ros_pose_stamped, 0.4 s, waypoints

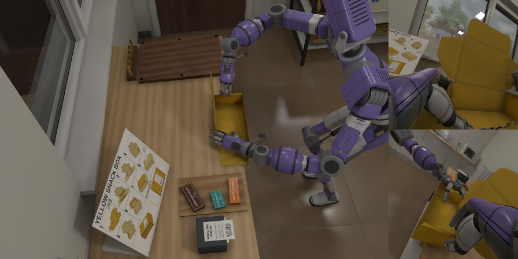R 583 -130 95, 5 8 -100, 25 96 9, 30, tips 15 25 124, 21 69 125, 4 70 125, -13 70 121. L 633 78 32, 32 -83 -47, -88 -8 -46, 93, tips 25 6 125, 22 -103 125, 4 -102 125, -12 -102 122. Base. Camera 734 1101 1429, 2 -61 -80, -100 6 -7
right_pose: {position: {x: 0.5829, y: -0.1303, z: 0.0951}, orientation: {x: 0.125, y: 0.991, z: 0.044, w: 0.021}}
right_gripper: {position: 0.0298}
right_thumb: {thumb_x: 0.0150, thumb_y: 0.0246, thumb_z: 0.1241}
right_index: {index_x: 0.0206, index_y: 0.0688, index_z: 0.1254}
right_middle: {middle_x: 0.0037, middle_y: 0.0699, middle_z: 0.1254}
right_ring: {ring_x: -0.0130, ring_y: 0.0703, ring_z: 0.1211}
left_pose: {position: {x: 0.6334, y: 0.0782, z: 0.0319}, orientation: {x: 0.549, y: -0.657, z: 0.489, w: 0.168}}
left_gripper: {position: 0.0935}
left_thumb: {thumb_x: 0.0252, thumb_y: 0.0060, thumb_z: 0.1246}
left_index: {index_x: 0.0218, index_y: -0.1034, index_z: 0.1250}
left_middle: {middle_x: 0.0042, middle_y: -0.1016, middle_z: 0.1254}
left_ring: {ring_x: -0.0122, ring_y: -0.1023, ring_z: 0.1221}
base: {forward: 0.0000, left: 0.0000, turn_left: 0.000}

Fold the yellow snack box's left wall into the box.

right_pose: {position: {x: 0.5844, y: -0.0904, z: 0.1055}, orientation: {x: 0.239, y: 0.971, z: -0.010, w: 0.000}}
right_gripper: {position: 0.0296}
right_thumb: {thumb_x: 0.0151, thumb_y: 0.0247, thumb_z: 0.1249}
right_middle: {middle_x: 0.0039, middle_y: 0.0689, middle_z: 0.1249}
left_pose: {position: {x: 0.6285, y: 0.0751, z: 0.0175}, orientation: {x: 0.538, y: -0.675, z: 0.482, w: 0.149}}
left_gripper: {position: 0.0939}
left_thumb: {thumb_x: 0.0126, thumb_y: 0.0081, thumb_z: 0.1238}
left_index: {index_x: 0.0209, index_y: -0.1009, index_z: 0.1259}
left_middle: {middle_x: 0.0042, middle_y: -0.1016, middle_z: 0.1247}
left_ring: {ring_x: -0.0121, ring_y: -0.1025, ring_z: 0.1220}
base: {forward: 0.0001, left: 0.0000, turn_left: 0.000}
